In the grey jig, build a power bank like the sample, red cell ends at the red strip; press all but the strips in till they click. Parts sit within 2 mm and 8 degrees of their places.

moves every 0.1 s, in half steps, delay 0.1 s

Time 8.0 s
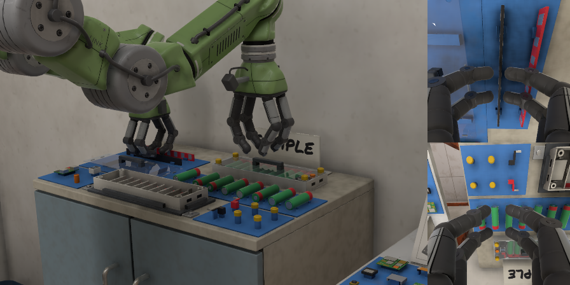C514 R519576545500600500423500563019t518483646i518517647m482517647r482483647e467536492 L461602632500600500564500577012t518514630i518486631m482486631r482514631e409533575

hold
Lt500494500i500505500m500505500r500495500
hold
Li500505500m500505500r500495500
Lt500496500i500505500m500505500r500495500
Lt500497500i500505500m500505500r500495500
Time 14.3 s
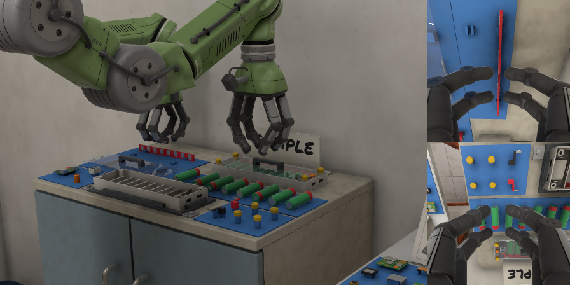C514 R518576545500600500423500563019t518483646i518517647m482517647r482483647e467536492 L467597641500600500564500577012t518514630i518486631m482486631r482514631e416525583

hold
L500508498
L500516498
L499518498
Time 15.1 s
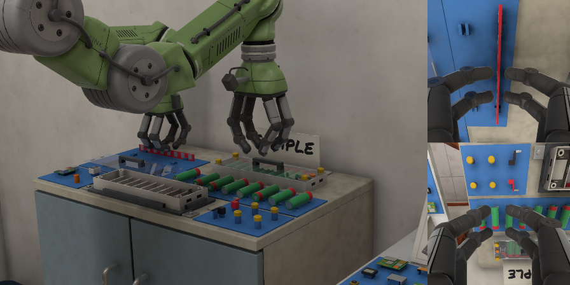C514 R519576545500600500423500563019t518483646i518517647m482517647r482483647e467536492 L468602641500600500564500577012t518514630i518486631m482486631r482514631e417525584

L499500498
hold
hold
R495508513i500499500m500499500r500501500 Lt500496501i500503500m500503500r500497500
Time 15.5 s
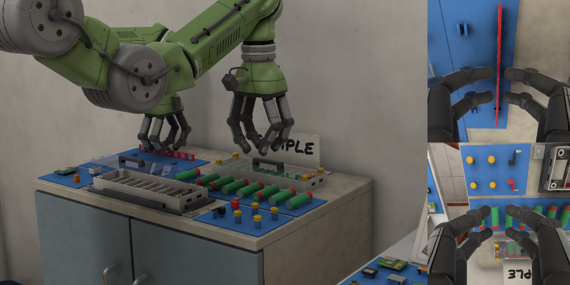C514 R519576545500600500423500563019t518483646i518517647m482517647r482483647e467536492 L468603641500600500564500577012t518514630i518486631m482486631r482514631e417525584

R491520529t500503499i500494498m500494498r500506498 Lt500494501i500505500m500505500r500495500
R486534548t500501500i500499500m500499500r500501500 Lt500494500i500505500m500505500r500495500
R482546564t500503499i500495498m500495498r500505498 Lt500495500i500505500m500505500r500494500
R480554565t500500501i500502501m500502501r500498501 Lt500496500i500505500m500505500r500494500
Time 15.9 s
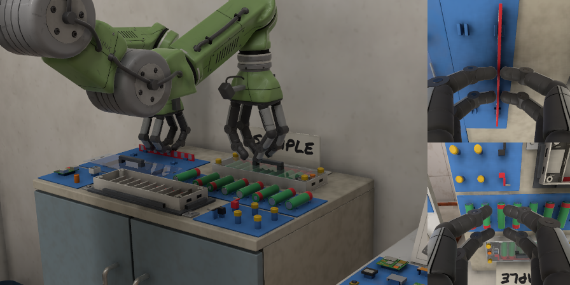C514 R516582553500600499423500563014t518484646i518514646m482514646r482486646e468538495 L468603641500600500564500577002t518508631i518490631m482490631r482510631e417525584

R482556557 Lt500496500i500505500m500505500
R487548536t500499501 Lt500499498i500504497m500504497r500497497
R493536513 L497496497t500498497i500505496m500505496r500496496
R498520501 L497480495
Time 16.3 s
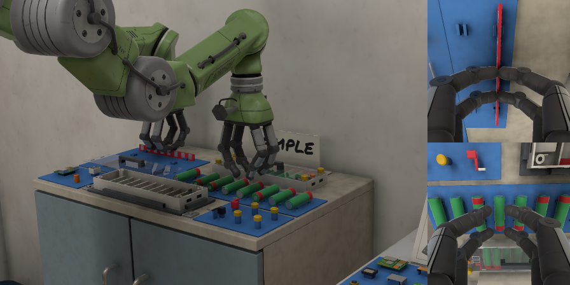C514 R513593564500600499423501563016t518484647i518516647m482515647r482485646e470541502 L468602641500600500564500577000t518506631i518492631m482492631r482507631e417525584

L498460491
L497452462t500497498i500505497m500505497r500495497
L495458427t500497497i500506496m500506496r500494496
L495474396t500496497m500507496r500493496
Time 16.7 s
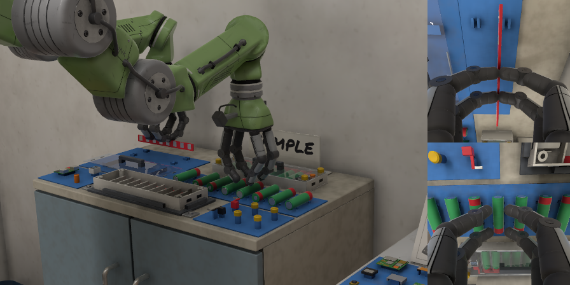C514 R513595564500600500423500563016t518484647i518516647m482516647r482484647e469542501 L468595635501600500564499577000t518507630i518493630m482493630r482507630e415527580

L495490379i500507495m500508495r500492495
L494500373t500495497i500508495
L496502373t500495496i500509494m500509494r500491494
L496502373t500494496m500510494r500490494
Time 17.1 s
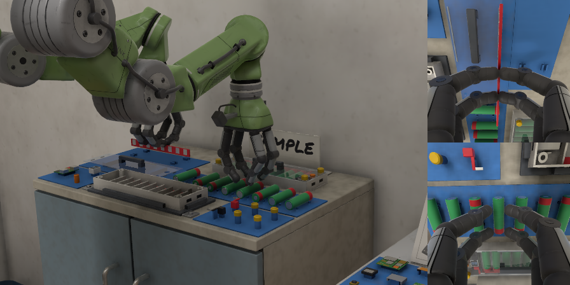C514 R513595564500600500423500563016t518484647i518516647m482516647r482484647e469542501 L467592610501600501564499577000t518507630i518493630m482493630r482507630e407536564

L496500375i500510493m500511493r500489493
L495500379
L494502391
L495510420
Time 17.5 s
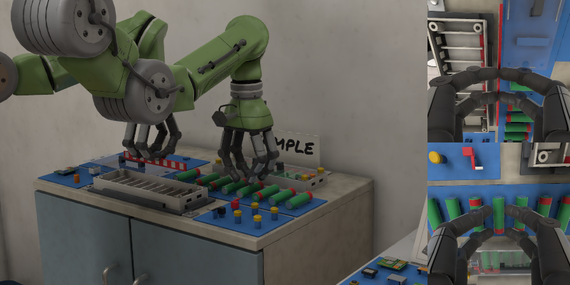C514 R513595564500600500423500563016t518484647i518516647m482516647r482484647e469542501 L466592583501600501564499577000t518507630i518493630m482493630r482507630e398541550

L497516454
L499512479
hold
hold
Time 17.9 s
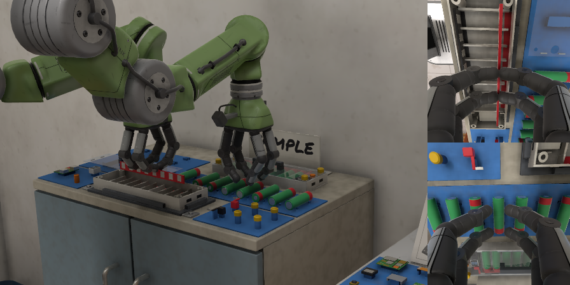C514 R513595564500600500423500563016t518484647i518516647m482516647r482484647e470542501 L466595575500600500564500577000t518507630i518493630m482493630r482507630e395543546

hold
hold
hold
R499496498
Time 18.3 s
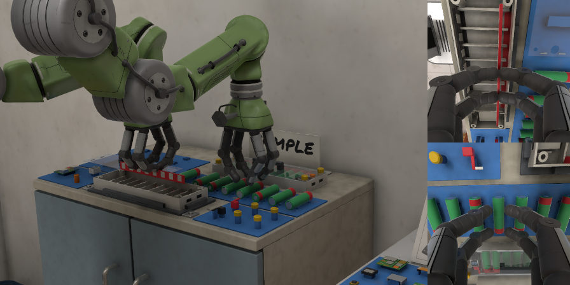C514 R513595564500600500423500563016t518484647i518516647m482516647r482484647e469542501 L466595575500600500564500577000t518507630i518493630m482493630r482507630e395543546

R497496495
R496496493
R497496495
hold
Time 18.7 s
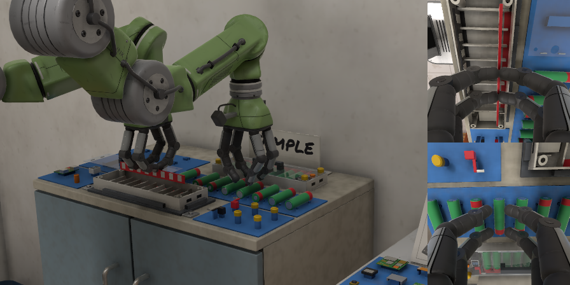C514 R513595563500600500423500563016t518484647i518516647m482516647r482484647e469542501 L466595575500600500564500577000t518507630i518493630m482493630r482507630e395543546

hold
R501504504 L503506505
R502510509500502500500 L506514510
R502516507 L508514510
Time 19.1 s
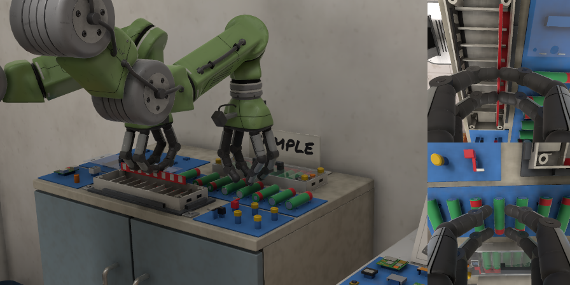C514 R513595564500600500423500564016t518484647i518516647m482516647r482484647e469542501 L467596576500600500564500577000t518507630i518493630m482493630r482507630e395543546

R500520500 L504510507
R499520498 L503506505
R499518498 L500506502
L500506500
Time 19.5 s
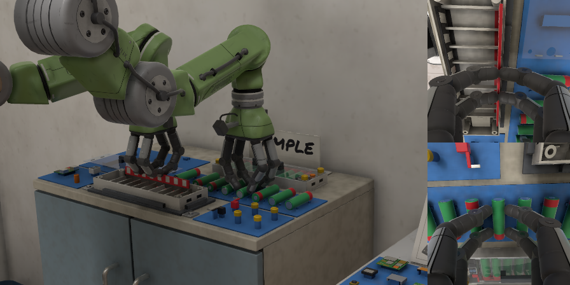C514 R514600564500600500423500564016t518484647i518516647m482516647r482484647e470543501 L468598577500600500564500577000t518507630i518493630m482493630r482507630e397543547

L500506498
R498500500 L500504498
hold
hold
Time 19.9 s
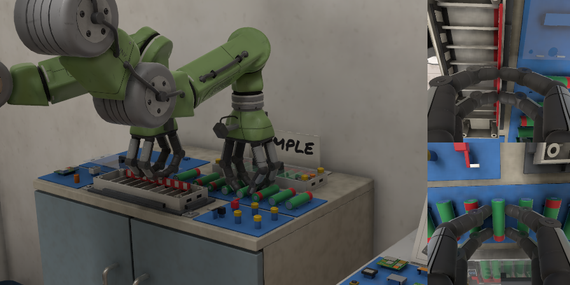C514 R514601565500600500423500564016t518484647i518516647m482516647r482484647e470543501 L468600577500600500564500577000t518507630i518493630m482493630r482507630e397544547

Rt500503500i500497500m500497500 Lt500495497i500508495m500509494r500492495
Rt500503499i500496499m500496499r500504499 L499496498t500498499i500503498m500503498r500497498
Rt500507497i500490496m500490496r500510496 L499494498t500501500i500499500m500499500r500501500
Rt500511495i500485493m500485493r500516493 L498490500t500502500
Rt500511495i500484493m500484493r500516493 L496478501t500503500i500497500m500497500r500502500
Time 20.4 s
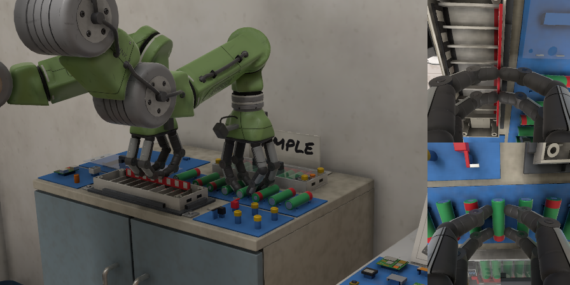C514 R514601564500600500423500564013t518486646i518514646m482514646r482486646e470543501 L468599577500600500564500577000t518507630i518493630m482493630r482507630e397543547

L488466505t500506500i500494500m500494500r500507500
Rr500515494 L457474523497500497500t500506500i500494500m500494500
R499496498 L424490543495500495500
R496480499 L404498555494500492500
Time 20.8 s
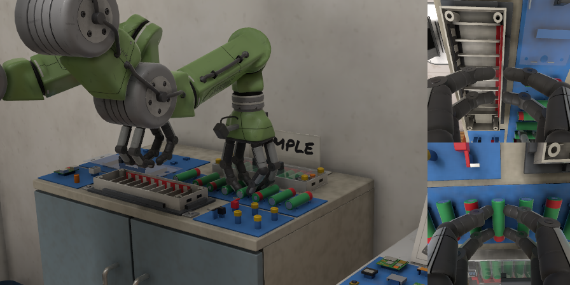C514 R514601564500600500423500564012t518486646i518514646m482514646r482486646e470543501 L462594581502600499564500577010t518513630i518487630m482487630r482513630e394543547

R494462501 L396498561492500492500
R474450506 L395498561494500492500
R450448512 L397500559494500492500
R422464522 L402500556493500494500
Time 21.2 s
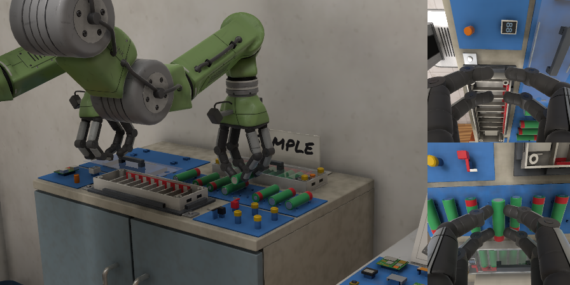C514 R510592565500600500423500564012t518486646i518514646m482514646r482486646e469542501 L440593594509599493564499577013t518515630i518486630m482486630r482514630e382544544

R401488527 L411498550495500495500
R390500529 L433500537497500497500
R388500530 L455500524498500500500
R390498531 L478500513
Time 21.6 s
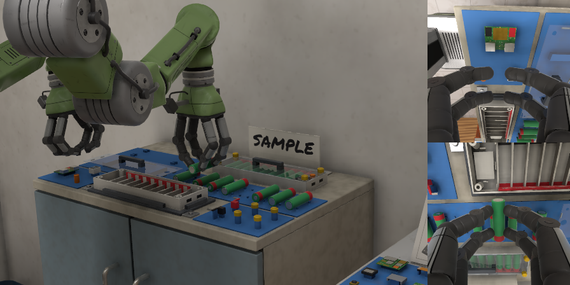C514 R489589571501600500423501564012t518486646i518514646m482514646r482486646e462543501 L424593603514598489564500577013t518515630i518486630m482486630r482514630e378543543

R390500529
R392498527
R392498527
R399500527
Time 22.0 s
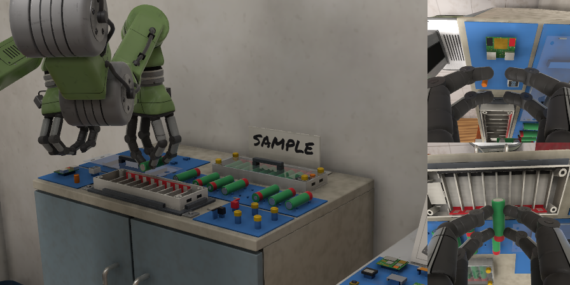C514 R465589578501600499423501564012t518486646i518514646m482514646r482486646e456543503 L422593604513598489564500577013t518515630i518486630m482486630r482514630e378543544

R412502524
R440512516501498502500
R469520507
R490514500
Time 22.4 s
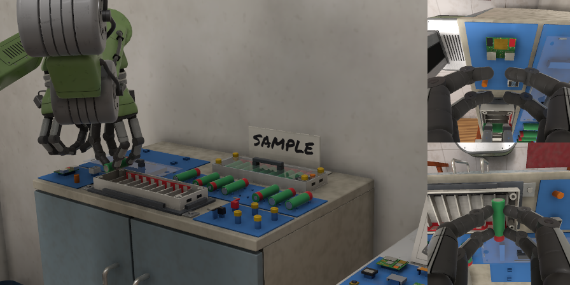C514 R448592583501600499423501564012t518486646i518514646m482514646r482486646e451543507 L422593605513598489564500577013t518515630i518486630m482486630r482514630e378542544

R499504498
hold
L499498498
hold
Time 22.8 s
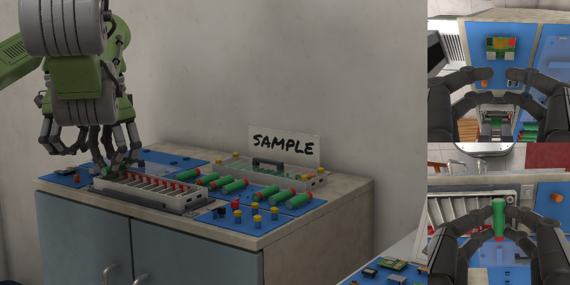C514 R447593583500600500423500564012t518486646i518514646m482514646r482486646e450544507 L422593604513599489564500577013t518515630i518486630m482486630r482514630e378543544

hold
R501500496
R503500497
hold
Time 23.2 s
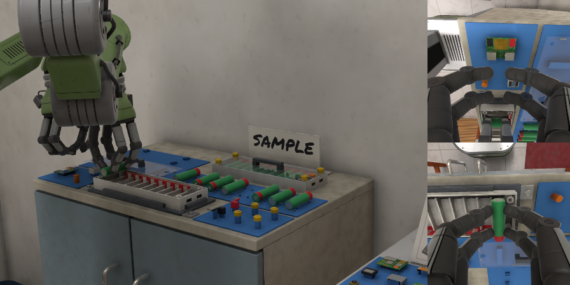C514 R447593583500600500423500564012t518486646i518514646m482514646r482486646e450544507 L422593605513598489564500577013t518515630i518486630m482486630r482514630e378542544

hold
hold
R500504498
R500508498
R500510498
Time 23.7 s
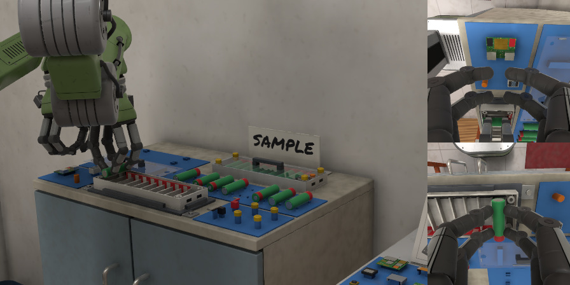C514 R448594583500600500423500564012t518486646i518514646m482514646r482486646e451544507 L422593605513598489564500577013t518515630i518486630m482486630r482514630e378542544

R499510498
R499508498
R500506498
hold
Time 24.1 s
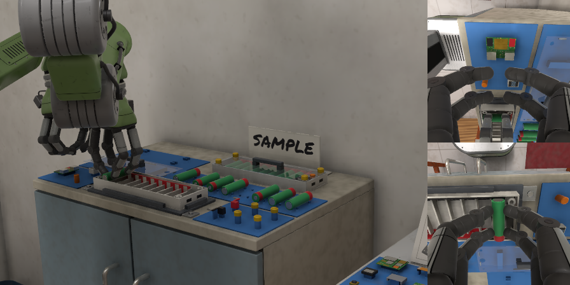C514 R448596583500600500423500564012t518486646i518514646m482514646r482486646e451545507 L422593605513598489564500577013t518515630i518486630m482486630r482514630e378542544

Rt500509496m500486494r500514495
hold
hold
Rt500505498i500493497m500493497r500507497
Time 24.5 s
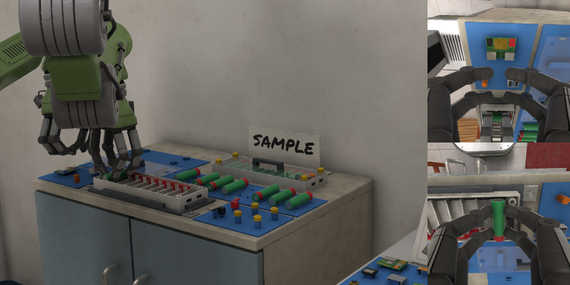C514 R448596583500600500423500564012t518486646i518514646m482514646r482486646e451545506 L422593605513598489564500577013t518515630i518486630m482486630r482514630e378542544

Rt500501500i500500501m500499500r500500499
Rt500499500i500501500m500501500r500499500
Rt500499500i500501500m500501500r500499500
hold
Ri500501500
